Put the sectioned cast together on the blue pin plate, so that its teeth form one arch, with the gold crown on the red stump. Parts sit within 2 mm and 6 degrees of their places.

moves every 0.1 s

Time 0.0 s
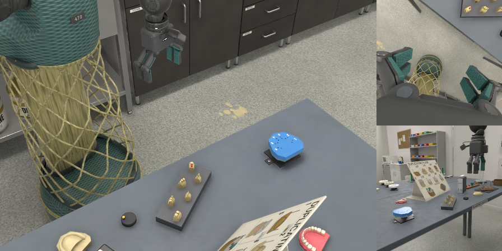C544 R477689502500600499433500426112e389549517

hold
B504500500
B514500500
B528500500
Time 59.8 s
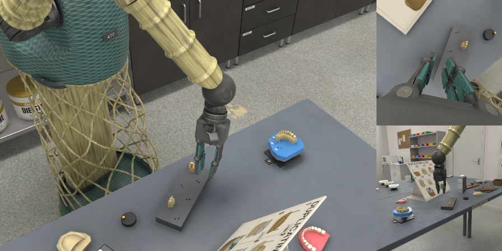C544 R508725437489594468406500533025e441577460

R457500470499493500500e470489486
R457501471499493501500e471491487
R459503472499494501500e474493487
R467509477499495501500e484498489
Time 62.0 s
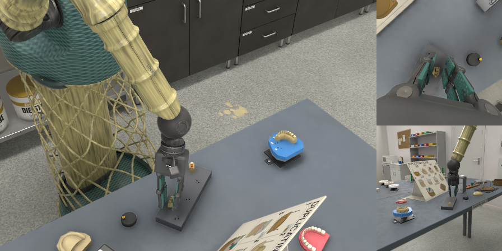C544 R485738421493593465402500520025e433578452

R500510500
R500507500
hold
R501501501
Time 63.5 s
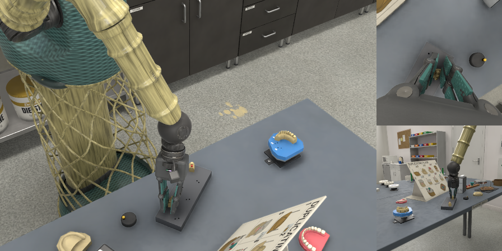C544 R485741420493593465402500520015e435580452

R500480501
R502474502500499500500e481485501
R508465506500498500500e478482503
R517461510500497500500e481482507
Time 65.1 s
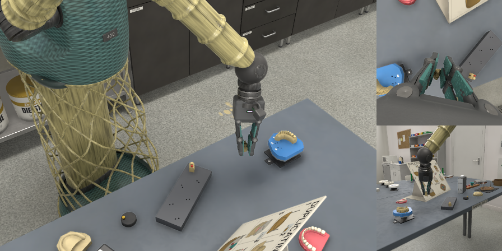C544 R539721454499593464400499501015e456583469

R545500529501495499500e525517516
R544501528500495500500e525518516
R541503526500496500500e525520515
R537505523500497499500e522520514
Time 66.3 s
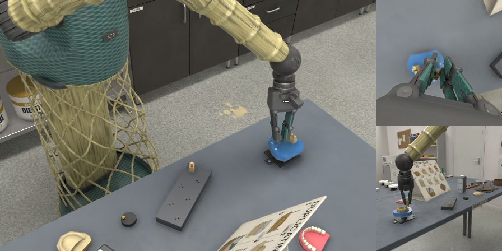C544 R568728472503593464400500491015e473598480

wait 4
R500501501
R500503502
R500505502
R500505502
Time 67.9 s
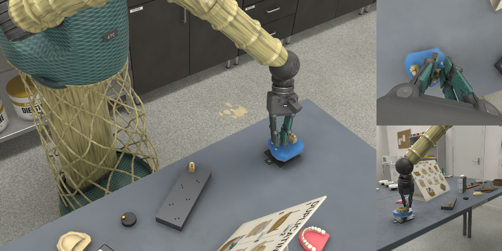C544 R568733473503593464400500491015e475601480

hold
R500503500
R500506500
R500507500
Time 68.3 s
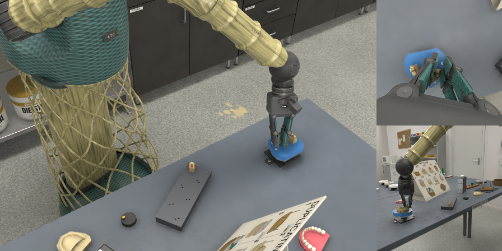C544 R568734473503593464400500491015e475601480

R500507500
R500506500
R500505500
hold
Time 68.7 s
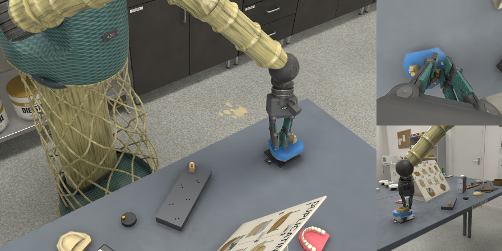C544 R568735473503593464400500491015e476602480

hold
R500504500
R500502500
R500501500
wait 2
R500500500499500500510
R500500500499500500507
R500500500500500500500
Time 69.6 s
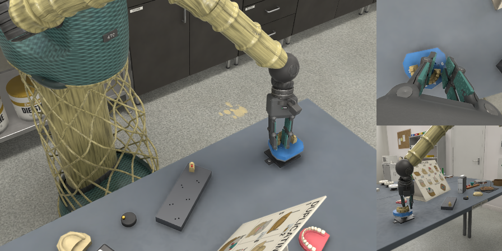C544 R568735473503593464400500491025e476602481

hold
hold
hold
hold
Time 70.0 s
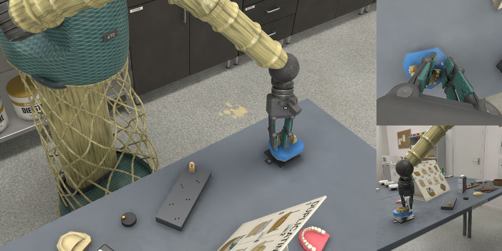C544 R568735473503593464400500491023e476602481

R500493501
R499486500
R497481499500498500500e490488493
R494480498501495500500e486487488
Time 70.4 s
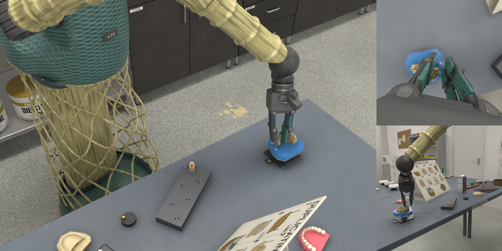C544 R567728473504593464401500489023e474599480

R490486496504491501500
R488493495506486501500
R489497494506483501500
R489499495506483502500
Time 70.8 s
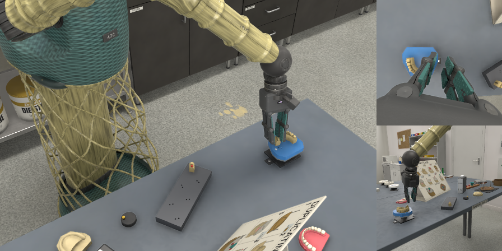C544 R562726471509596473405500468023e465595470

R489500496506482503500
R490500496506482503500e481509466
R489501496506483503500e482512467
R489502496505482503500e483512471
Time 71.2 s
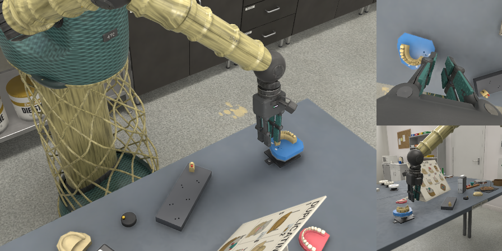C544 R557726469510598484417500444023e457598456

R490501497505482503500
R490501498504482504500
R489501498504482504500
R489501498504482503500
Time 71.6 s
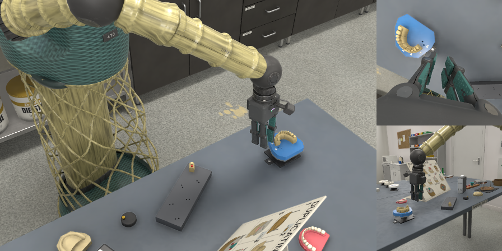C544 R553726468508599492436500423023e451602446

R489501498503482503500e488513481
R488501499502482504500e489512483
R488500499502482504500e490510486
R488500499502482503500e490508488
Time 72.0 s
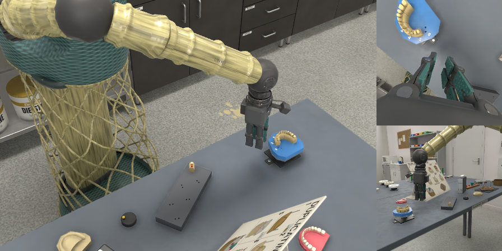C544 R548727467505600497456500410023e446607439

R488501499501481502500e490506489
R487500500501481502500e491506489
R487500500500482502500e491506490
R487500499500482502500
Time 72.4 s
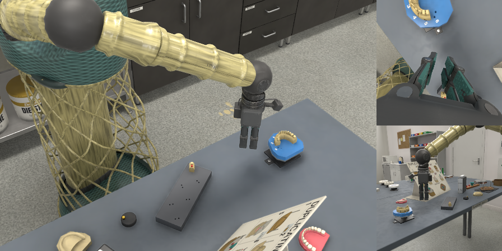C544 R542727467502600499487500401023e441610434

R486500500500481501500
R486500500500481501500
R485500500500482500500
R485500500500482500500e486504489
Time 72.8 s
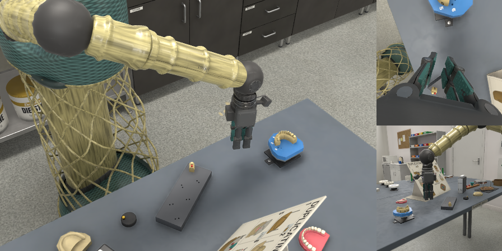C544 R537727467501600500512500401023e437610431

R484499499500481499500
R484500499501481499500
R484499500501481498500
R484499500501482498500e481506487
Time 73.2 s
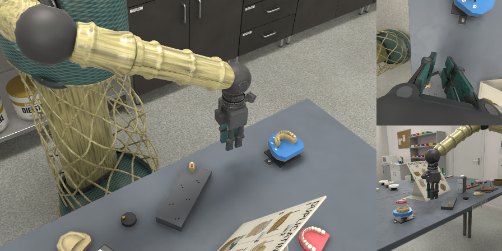C544 R529727466504600501543500410023e429611426

R483499499501482498500
R483500498502482497500
R483500498503482497500
R483499499503482497500
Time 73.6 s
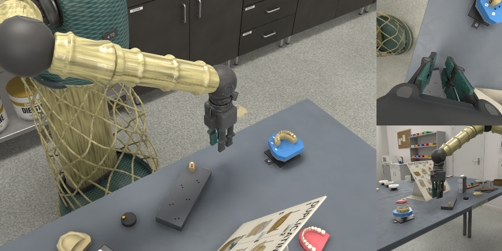C544 R522727466507600505563500422023e420614420

R483499498503482497500e474512485
R483499498503482497500e474515485
R483499497504482497500
R483499497505482497500
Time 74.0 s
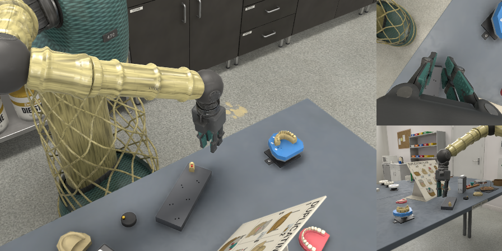C544 R514726464509599514584499445023e408619414

R483500497505482498500
R483501497505482498500
R484502496506482498500e478520489
R484504496506482498500e478522489
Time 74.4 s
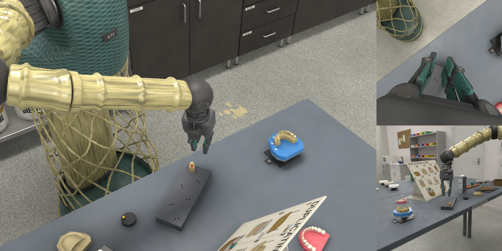C544 R506727463508597524596500470023e398626409

R485507496506483498500
R487508497506483499500
R490508497505485500500
R492509498505488500500
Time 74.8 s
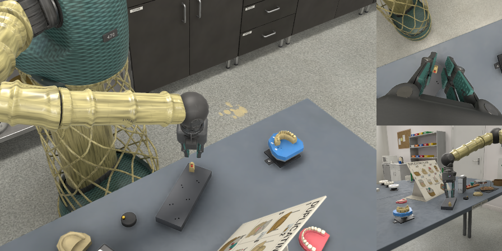C544 R501730461502594533600500494023e392634406

R495509499504491500500
R497509499502494500500
R499507500
R500505501500499500500
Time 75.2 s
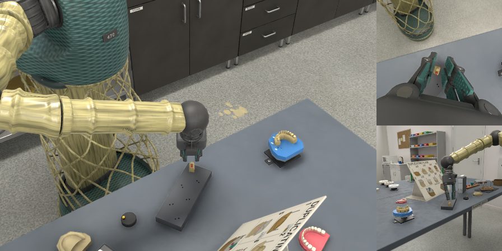C544 R500734461500593536600500501023e392638405

R500503501
hold
hold
R500500500
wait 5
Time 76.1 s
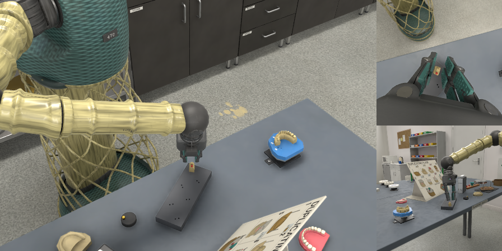C544 R500735460500593536600500502023e392638405

R502506501e501505499
R503512502e504509499
R502516501
R501515500
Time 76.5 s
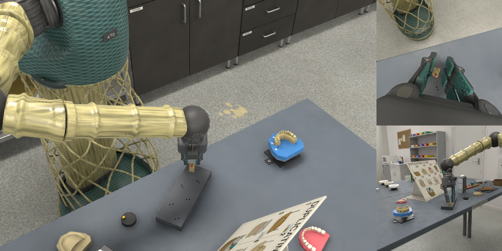C544 R500739461499593536600500502023e394641405

R500511500
R500507501
R500504501
hold
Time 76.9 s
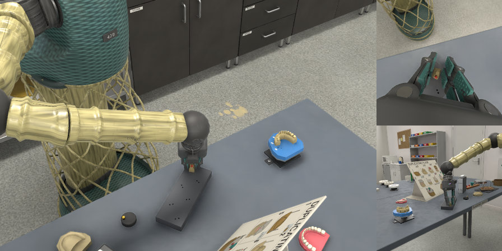C544 R500743461500593536600500502023e395642405

hold
R500500500500501500487
hold
hold
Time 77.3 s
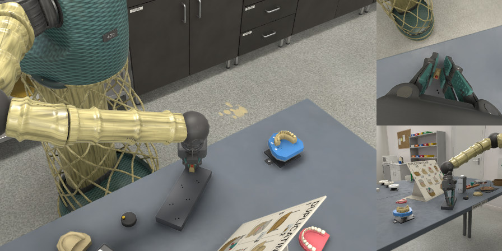C544 R500743461500593536600500501015e395642405

hold
hold
R500500501500499500494
hold
hold
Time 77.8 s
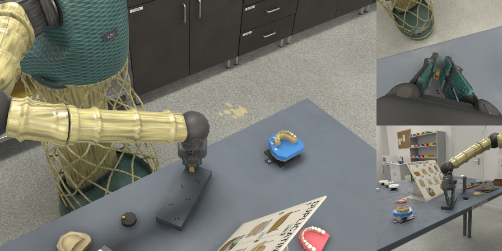C544 R500743461500593536600500502015e395642405

R500494500
R500488500500501500500
R501481501500503500500e494493500
R502477501500506500500e492491500
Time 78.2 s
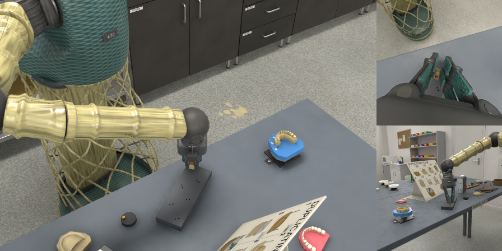C544 R500739461500593536600500500015e393640405

R504476501500511500500e492487501
R506478501500516501500e492486501
R508481501500518501500
R511482501500518500500
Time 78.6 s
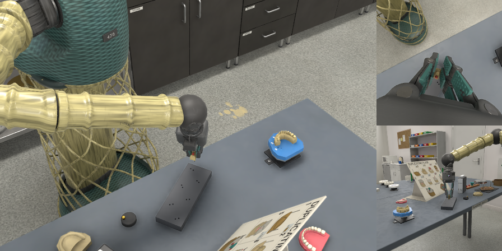C544 R503729461507593535598501478015e390635406

R513485502500519500500
R515486503500519500500
R517489503500518500500e506488504
R519492503500519500500e508489504
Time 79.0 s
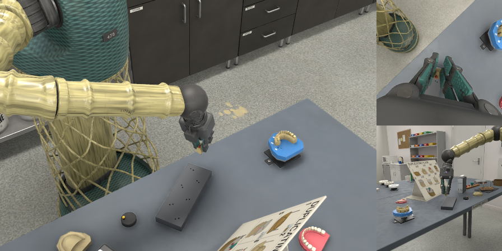C544 R509723462517593532588501452015e392628407

R521496503500519499500e513487506
R521497503499519499500e516487507
R520499503499518500500
R520499502500519500500
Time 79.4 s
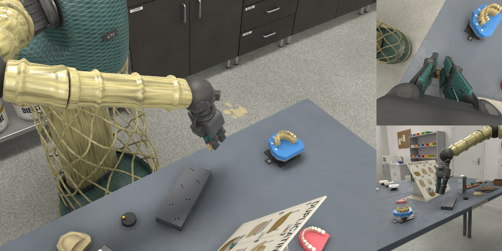C544 R518722463525593525570500429015e398623410

R521499502500519500500
R520500502500519500500
R520500503500519500500e520485511
R520500503500519500500e521486512
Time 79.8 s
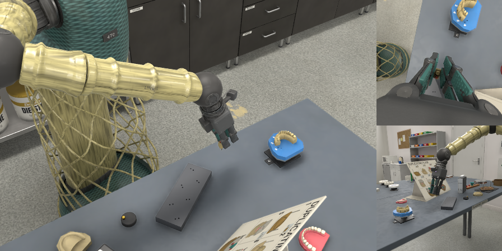C544 R526722463531593518550500414015e407616415

R520500502499518500500e523484514
R520499501499518500500e523482516
R520499502500519500500e524482517
R519500502500519500500e525484518
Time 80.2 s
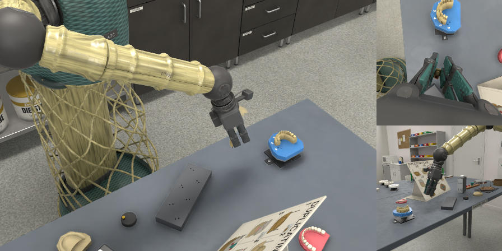C544 R536722464535594508521501402015e417609421

R519499502499519499500e525484519
R518500502499519500500
R518500502500519500500
R519499502500519500500
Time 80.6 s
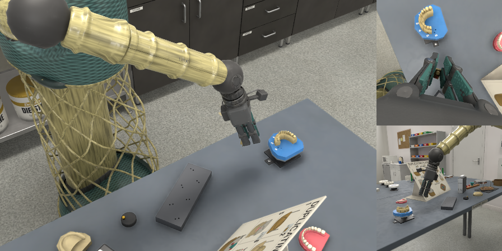C544 R544722465536593497492500400015e428603430

R518499502500519500500e524491520
R518500502500519500500e523494519
R517500502500519500500e524494520
R518499502499519500500e524494521
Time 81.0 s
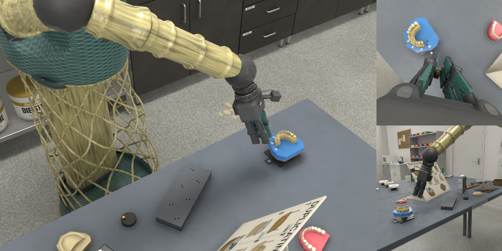C544 R552722466533594488464501407015e439600438

R517500502499518500500
R517500502500518500500
R517499501500519500500
R517500502500519500500e522500520
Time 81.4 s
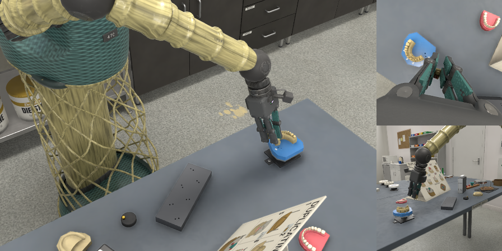C544 R559721466529594480443500418015e449598447

R517501503499519500500e522503520
R516501504499518500500e522504520
R516502503500517500500e521505519
R516504503500516499500e521507517
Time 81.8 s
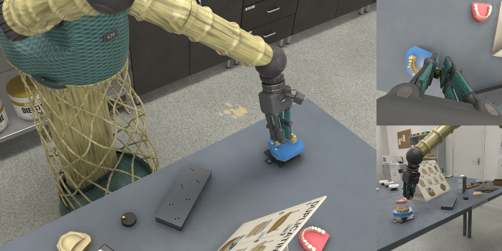C544 R567722467521594472420500440015e458600456

R514509502500512500500
R511512502500507500500
R506512501
R501509501
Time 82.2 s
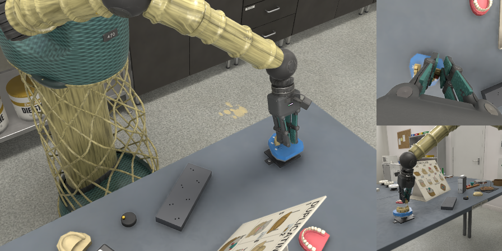C544 R572727468517594469413500450015e465605460

R499504500
R500502500
hold
R500500500
